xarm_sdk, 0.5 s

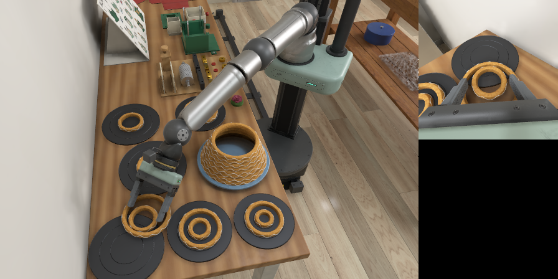R 943 -106 854, 80 1 -59, 1 -100 0, 83. Camera 1236 255 1621, -58 -33 -75, -49 87 0
arm.set_servo_cartesian([943.2, -105.9, 853.9, -180.0, -53.5, 0.7])
arm.set_gripper_position(644)

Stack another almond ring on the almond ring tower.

arm.set_servo_cartesian([943.5, -106.8, 841.4, -180.2, -53.8, 0.9])
